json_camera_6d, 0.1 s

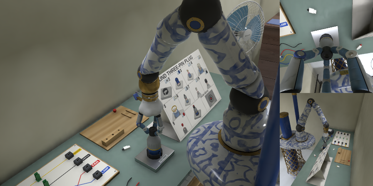R 50 144 1019, 9 86 51, 99 -14 7, 27, tips 0 -20 146, 20 11 147, -18 11 146. Base. Camera 795, -8 -86 -51
{"arm": {"position": [0.050, 0.144, 1.019], "rotation": [-0.137, -0.497, 0.857, 0.987, -0.144, 0.074], "gripper": 0.027, "thumb": [0.000, -0.020, 0.146], "index": [0.020, 0.011, 0.147], "middle": [-0.018, 0.011, 0.146]}, "base": [0.000, 0.000, 0.000]}

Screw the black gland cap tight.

{"arm": {"position": [0.050, 0.143, 1.018], "rotation": [-0.142, -0.497, 0.856, 0.986, -0.147, 0.079], "gripper": 0.012, "thumb": [0.000, -0.008, 0.141], "index": [0.002, 0.003, 0.138], "middle": [-0.002, 0.001, 0.138]}, "base": [0.000, 0.000, 0.000]}
